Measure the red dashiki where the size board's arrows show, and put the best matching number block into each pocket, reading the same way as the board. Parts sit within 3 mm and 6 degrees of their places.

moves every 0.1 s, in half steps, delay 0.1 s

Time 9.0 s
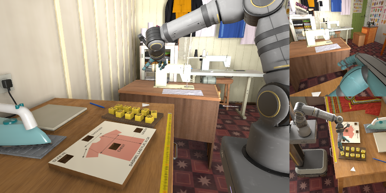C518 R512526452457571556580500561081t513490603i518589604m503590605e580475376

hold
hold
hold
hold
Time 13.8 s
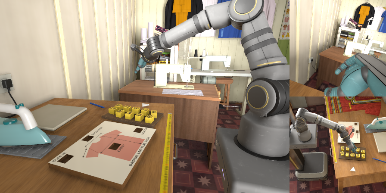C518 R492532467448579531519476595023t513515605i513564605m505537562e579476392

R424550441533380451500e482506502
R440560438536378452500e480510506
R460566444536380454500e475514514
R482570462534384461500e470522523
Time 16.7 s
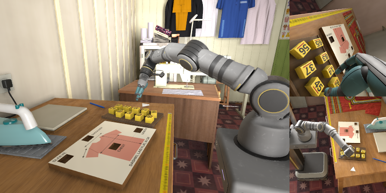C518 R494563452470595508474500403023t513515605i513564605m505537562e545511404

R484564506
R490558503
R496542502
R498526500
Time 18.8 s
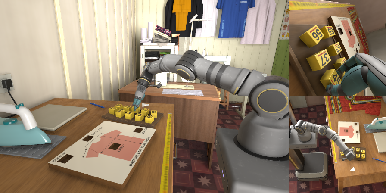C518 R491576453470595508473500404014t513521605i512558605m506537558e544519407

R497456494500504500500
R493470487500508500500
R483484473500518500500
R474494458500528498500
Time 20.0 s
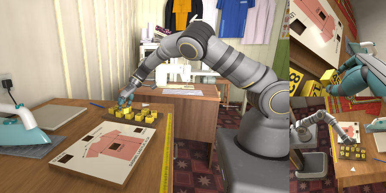C518 R478569431481596520428500431014t513521605i512558605m506537556e540498380

R459498434498546498500
R457498434498546498500
R457498434498546498500
R457498434498546500500e505494427
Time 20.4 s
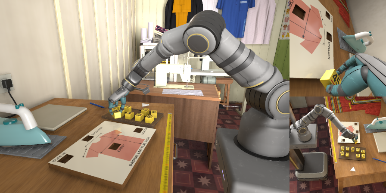C518 R471569420488597523411500454014t513521605i512558605m506537556e541493367

R459498434498546500500
R460500436498548500500
R460500436498548500500
R458500436498546500500
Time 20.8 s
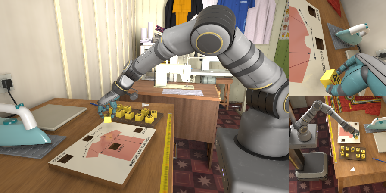C518 R464569408495597524402500481014t513521605i512558605m506537556e542493355

R458498436498546500500
R458498436498546500500
R458498436498548500500
R460500438498546500500
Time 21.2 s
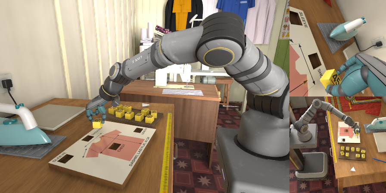C518 R457569397502597524400500508014t513521605i512558605m506537556e542498343

R465504447498540502500
R474510458498532502500
R484516475498520502500
R491522489
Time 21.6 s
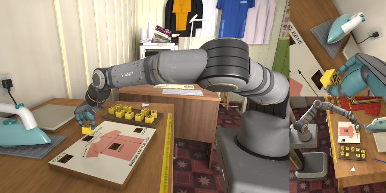C518 R451570388507597522405500531014t513521605i512558605m506537556e540510333

R498522496498504500500
R500516500
hold
hold
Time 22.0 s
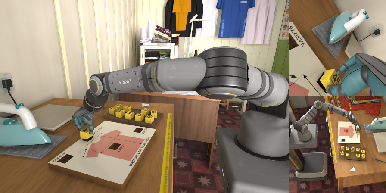C518 R450574387507598521406500534014t513521605i512558605m506537556e539513332

R500500502
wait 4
R500498504
hold
hold
hold
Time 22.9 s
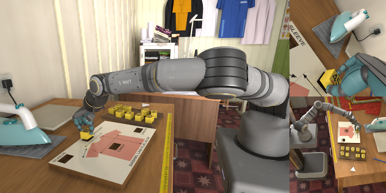C518 R450574387507598521406500534014t513521605i512558605m506537556e539513332

R502500502
R502504502498498498500
R502506502
R500508502
R502508504
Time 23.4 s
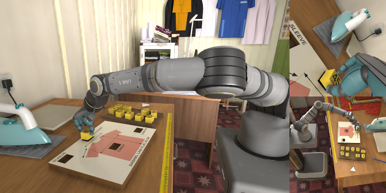C518 R451575387508598520406501533014t513521605i512558605m506537556e539513332

R503506506
R503506506502500500500
R500506502504500498500
R500508498508500497500
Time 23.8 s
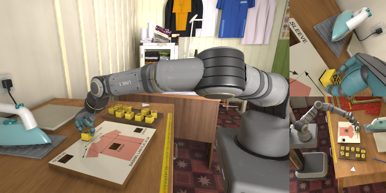C518 R451576387508598521406501533014t513521605i512558605m506537556e539514333

R498508496512500495500
R498506496512500497500
R500506498510500497500
hold
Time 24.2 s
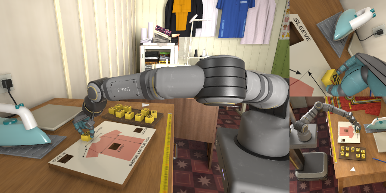C518 R451577387510596527406501533014t513521605i512558605m506537556e538517331

R500500500
hold
hold
hold
Rt500503499i501497499
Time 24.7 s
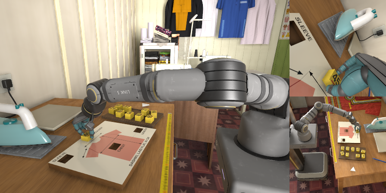C518 R451578387511595528406501533014t513521605i512558605m506537556e539518330

Rt499500500i500499500
Rt500499500i500501500
Rt500498500i500502500
Rt500498500i500502500
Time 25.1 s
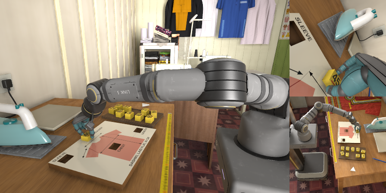C518 R451578387511595528406501533016t512520605i512559606m506537556e539518330

Rt500497500i500503500
Rt500492500i500507500m500500502
Rt500493500m500500504
Rt500496500m500500505
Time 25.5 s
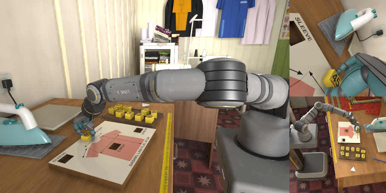C518 R451578387511595528406501533024t512515605i512565606m506537557e539518330

Ri500501500
hold
Rm500500501
R500496502
R500488502
R502472504
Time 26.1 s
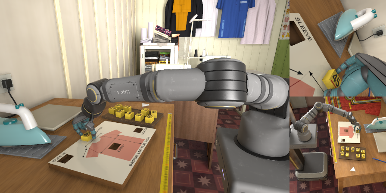C518 R451578387511595528406501533027t512512605i512567606m506537562e539518330

R507454505498502500500
R517450514494508503500
R533460529488518505500
R548476544485526508500
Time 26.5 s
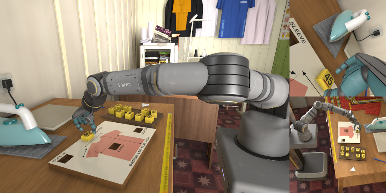C518 R451571387511596527406501534027t512512605i512567606m506537562e540515330

R561488552481532510500
R570494560477536512500
R576498563477538512500
R576500563477540514500
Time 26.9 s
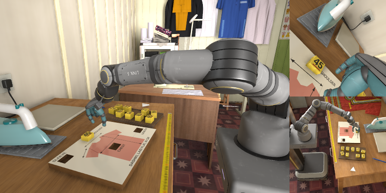C518 R461568395509599515413500550027t512512605i512567606m506537562e542509330

R576500563479540516500
R576500561480540518500
R578500561482540518500
R578500561482540520500
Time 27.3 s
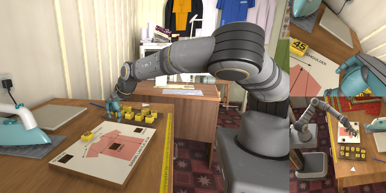C518 R474568405501600500428500569027t512512605i512567606m506537562e545503332

R578500561484540522500
R578500561484538522500
R578500561486538521500
R578500561488538523500
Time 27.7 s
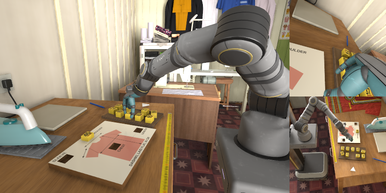C518 R487568415487599491446500584027t512512605i512567606m506537562e547496335

R578500559490540525500
R578502559490540525500
R578502559492540525500
R578502559492540525500
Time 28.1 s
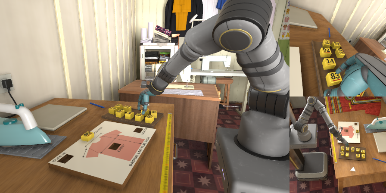C518 R500568425470595490467500594027t512512605i512567606m506537562e550490341

R578502557495540527500
R573506553496538524500e481512516
R565510548498534522500
R550512539500526518500
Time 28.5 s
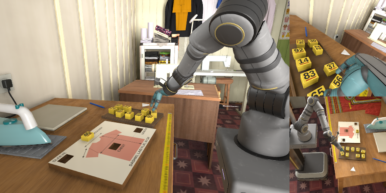C518 R513569435453588495490500599027t512512605i512567606m506537562e549488345

R533510527501516512500
R517506514501508506500
R507502505500504502500
R502500502
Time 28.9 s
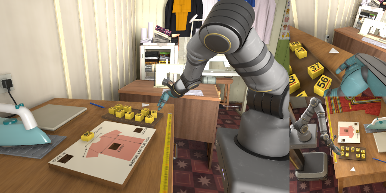C518 R520570440446584501502500600027t512512605i512567606m506537562e545492347

hold
hold
R492504501
R486508501
R476518502
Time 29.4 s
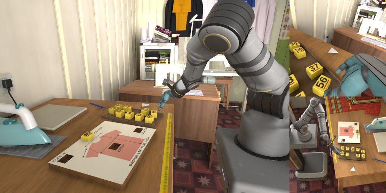C518 R520570441446584502503500600027t512512605i512567606m506537562e545492347

R472526501
R474532503
R480532502e476534498
R490526501
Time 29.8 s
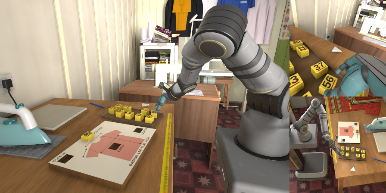C518 R515574441446584502503500600027t512512605i512567606m506537562e543495348

R494516501
R498506500
hold
hold
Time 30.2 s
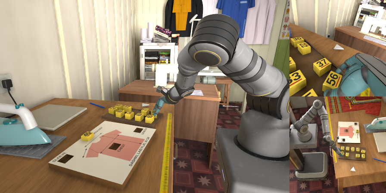C518 R514578441446584502503500600027t512512605i512567606m506537562e540499347

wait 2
Rt500505500i500495500
hold
Rt500505500i500494500
Rt500505500i500494500
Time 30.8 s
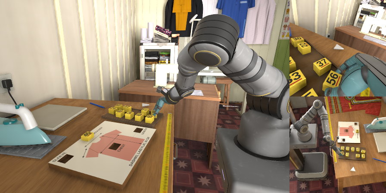C518 R514578441446584502503500600022t512516605i512563606m506537562e540499347

Rt501503499i501497499
Rt501506499i501494499m500500498
R500498502m500500497
R500490502t500507499i500494499
R500474502m500500497
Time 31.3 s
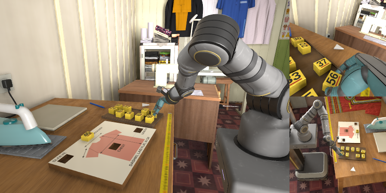C518 R514578441446584502503500600020t513517605i513561605m506537560e540499347

R498456500
R498452496e537458492
R495462488500502500500i501494499m500500498e533466485
R483478469500504502500
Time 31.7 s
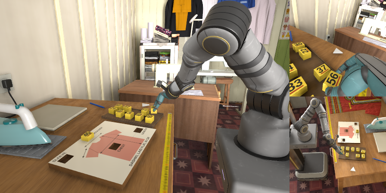C518 R514571440446584502503500600020t512517605i512561605m506537557e545493347

R468490443500508504500
R456496416500512504500
R446498399500514504500
R441500387501514506500
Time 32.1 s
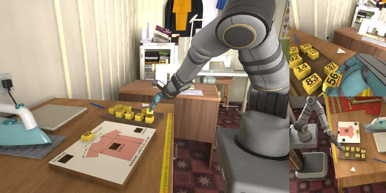C518 R508569430444583505508500600020t512517605i512561605m506537556e551489340

R439500385501514506500
R438502383501516506500
R436500384501516506500
R438502381501516506500
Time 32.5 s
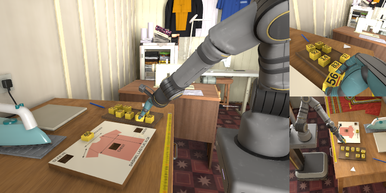C518 R498569410442581511517500598020t512517605i512561605m506537556e562486332

R438500381500516504500
R438502383500514504500
R439500387501514506500
R444504397501512506500
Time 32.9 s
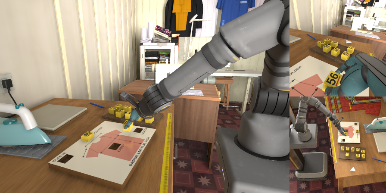C518 R487569390441579517526499596020t512517605i512561605m506537556e566487327

R453508414500512504500
R468516441
R481524468e488532479
R493524489498502500500e492530481
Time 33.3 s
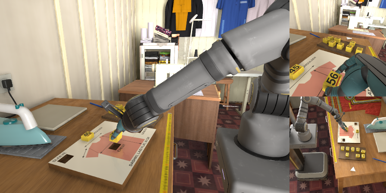C518 R479571375440577521533499594020t512517605i512561605m506537556e564493323

R498520498
hold
hold
hold
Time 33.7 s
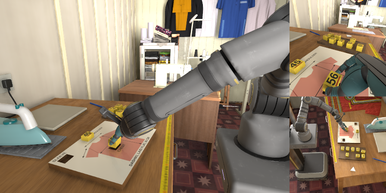C518 R479574374440577521533500594020t512517605i512561605m506537556e563497320

hold
R500502502502500502500
R500504502e503516486
R500508500e502520482
R500508500e500518484
